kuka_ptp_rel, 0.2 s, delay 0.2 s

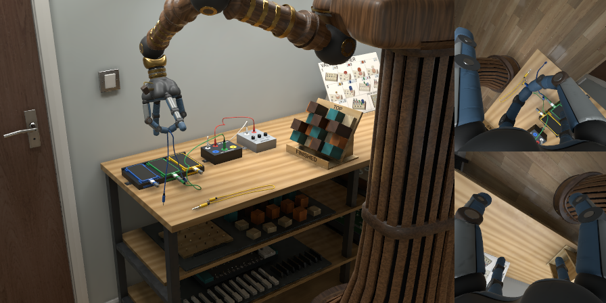R joints 100 83 -89 134 86 -96 -57, 411 -495 284, 0 0 -100, 0 100 0, 195, tips 0 -110 179, 109 0 179, 0 109 179, -109 0 179. L joints 99 115 -118 106 111 -80 -90, 305 716 289, -36 -4 -93, -10 99 -1, 0, tips 0 8 165, 135 0 167, 0 -8 165, -127 0 171. Torso joints 405. Base. Camera -1331 1165 938, 85 -34 -39, -38 -93 -1

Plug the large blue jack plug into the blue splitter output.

R: PTP_REL {A1 0.02, A2 -0.09, A3 -0.17, A4 -0.03, A5 -0.18, A6 0.07, A7 -0.05}
L: PTP_REL {A1 -0.62, A2 -0.15, A3 4.55, A4 1.42, A5 0.63, A6 -4.73, A7 2.99}
SET_torso({t1 1.3})
